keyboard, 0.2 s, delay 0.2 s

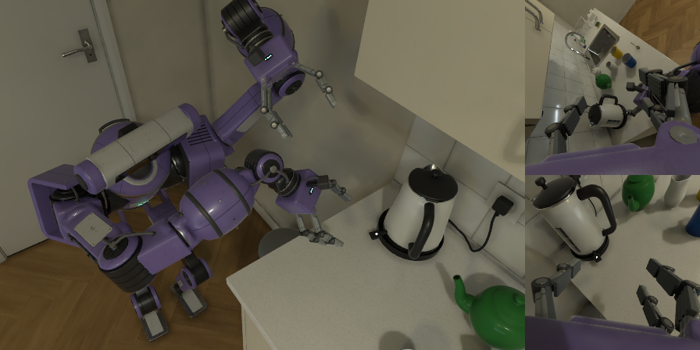R 194 760 615, 74 67 -5, -39 37 -84, 110. L 99 485 656, 55 56 -62, -81 53 -24, 100. Camera 924, 1 70 71, 100 -1 0

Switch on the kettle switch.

esc
